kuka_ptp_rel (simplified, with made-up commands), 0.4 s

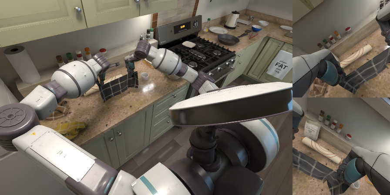R joints 90 40 -51 97 48 -89 42, 831 -199 1129, 0 -1 -100, 100 0 0, 0, tips 20 46 154, 31 61 155, 6 62 154. L joints 124 31 -100 95 65 -70 70, 828 35 1131, 1 0 -100, -100 0 -1, 0, tips 19 -48 154, 30 -59 154, 5 -61 153. Torso joints 488. Base. Camera 32 287 1796, 55 -45 -71, -60 -80 4

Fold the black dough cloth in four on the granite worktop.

R: PTP_REL {A1 0.76, A2 -0.62, A3 -0.71, A4 -2.08, A5 -0.10, A6 1.47, A7 -0.62}
L: PTP_REL {A1 -0.35, A2 -0.92, A3 0.20, A4 -2.47, A5 0.36, A6 0.61, A7 -1.47}
